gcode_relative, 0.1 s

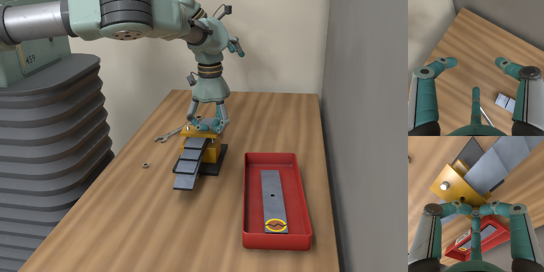R 501 88 931, 1 0 -100, 96 29 1, 16, tips 0 -16 132, 14 8 132, -13 8 133. L 498 418 1040, 57 25 -78, 75 -55 37, 80, tips 0 48 147, 41 -24 147, -41 -24 147. Base. Camera 698 -824 1368, -21 87 -44, 98 21 -4

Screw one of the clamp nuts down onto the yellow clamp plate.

T1 G91 G1 X0.5 Y0.1 Z0.2 A0.0 B0.0 C-3.0 S0.0
T1 M100 (thumb) 0.0 1.1 -0.2
T1 M100 (index) -1.1 -0.6 -0.5
T1 M100 (middle) 1.1 -0.5 -0.5
T2 G91 G1 X0.0 Y0.0 Z0.0 A0.0 B0.0 C0.0 S80.2
